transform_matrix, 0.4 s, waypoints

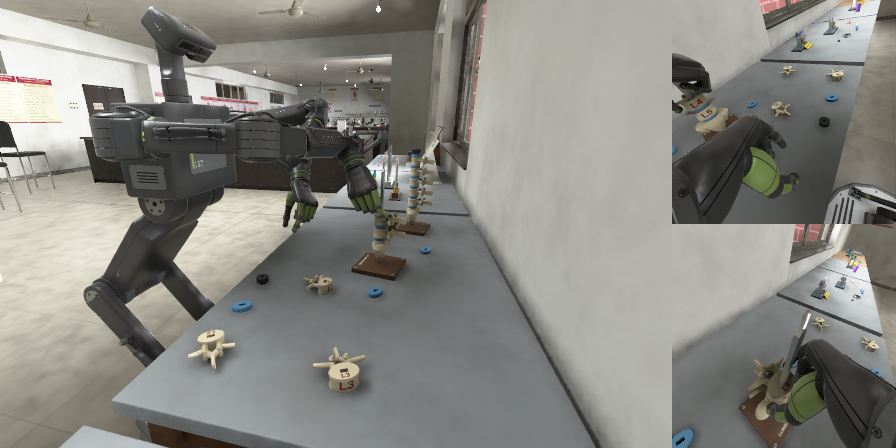R 600 5 156, 43 9 -90, 19 -98 -1, 38, tips 15 11 124, 15 83 125, 7 44 73, -10 41 63, -22 39 57. L 337 12 101, -26 -31 -91, -76 66 0, 26, tips 15 -18 124, 15 -75 125, 6 -44 74, -10 -40 66, -21 -39 59. Base. Camera 687 -797 391, -24 92 -31, 97 25 -1
right matrix: 0.883 0.186 0.430 0.600 0.161 -0.983 0.094 0.005 0.440 -0.014 -0.898 0.156; gripper: 0.038; thumb: 0.015 0.011 0.124; index: 0.015 0.083 0.125; middle: 0.007 0.044 0.073; ring: -0.010 0.041 0.063; little: -0.022 0.039 0.057
left matrix: -0.600 -0.755 -0.264 0.337 -0.688 0.655 -0.311 0.012 0.407 -0.005 -0.913 0.101; gripper: 0.026; thumb: 0.015 -0.018 0.124; index: 0.015 -0.075 0.125; middle: 0.006 -0.044 0.074; ring: -0.010 -0.040 0.066; little: -0.021 -0.039 0.059
base: 0.000 0.000 0.000

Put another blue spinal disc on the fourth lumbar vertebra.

right matrix: 0.857 0.303 0.416 0.565 0.267 -0.953 0.144 -0.033 0.440 -0.012 -0.898 0.188; gripper: 0.037; middle: 0.007 0.044 0.074; ring: -0.010 0.040 0.065; little: -0.022 0.040 0.060
left matrix: -0.596 -0.754 -0.276 0.339 -0.684 0.656 -0.317 -0.062 0.420 0.000 -0.907 0.090; gripper: 0.028; thumb: 0.015 -0.017 0.124; index: 0.015 -0.076 0.125; middle: 0.006 -0.044 0.075; ring: -0.010 -0.041 0.066
